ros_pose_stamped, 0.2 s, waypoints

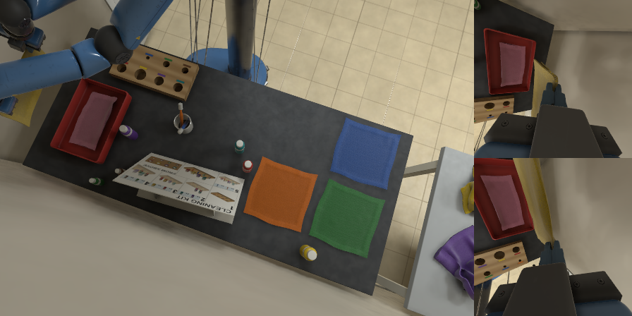R 635 70 413, 37 -32 -87, 66 -57 49, 4. L 766 220 414, 37 -32 -87, 66 -57 49, 5. Base. Camera 271 782 1188, -7 -16 -98, -90 43 0
right_pose: {position: {x: 0.6352, y: 0.0704, z: 0.4131}, orientation: {x: 0.879, y: 0.404, z: 0.104, w: 0.233}}
right_gripper: {position: 0.0045}
left_pose: {position: {x: 0.7657, y: 0.2201, z: 0.4135}, orientation: {x: 0.879, y: 0.402, z: 0.105, w: 0.233}}
left_gripper: {position: 0.0047}
base: {forward: 0.0000, left: 0.0000, turn_left: 0.000}

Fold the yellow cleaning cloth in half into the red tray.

right_pose: {position: {x: 0.6331, y: 0.0741, z: 0.4141}, orientation: {x: 0.878, y: 0.402, z: 0.105, w: 0.236}}
right_gripper: {position: 0.0000}
left_pose: {position: {x: 0.7637, y: 0.2242, z: 0.4142}, orientation: {x: 0.879, y: 0.401, z: 0.105, w: 0.235}}
left_gripper: {position: 0.0000}
base: {forward: 0.0074, left: -0.0135, turn_left: -0.034}
